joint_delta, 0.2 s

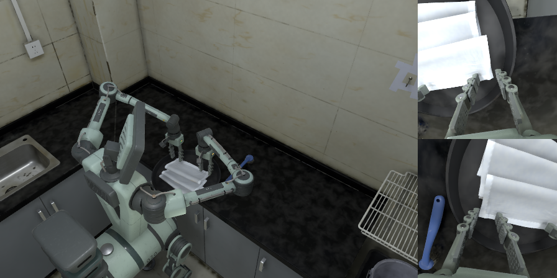R joints 86 31 -91 101 86 -87 62, 522 -66 759, 0 0 -100, -14 99 0, 40. L joints 107 36 -117 110 -83 70 -103, 496 118 757, 0 0 -100, -14 99 0, 40. Torso joints 284. Camera -326 -827 2027, 56 48 -68, 65 -76 -1

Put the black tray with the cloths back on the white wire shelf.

R512512511505514485493499 L516516508509513517489501
